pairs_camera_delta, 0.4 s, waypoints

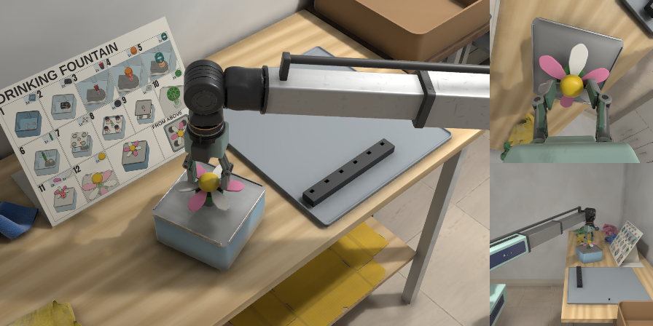R -70 29 1292, -1 69 72, 97 18 -16, 54. Base. Camera 1109, 0 -69 -72

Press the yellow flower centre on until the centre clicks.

position x=+0 y=-9 z=-10 rotation rx=+0.0 ry=+0.1 rz=-0.1 | base forward=+0 left=+0 turn_left=+0.0
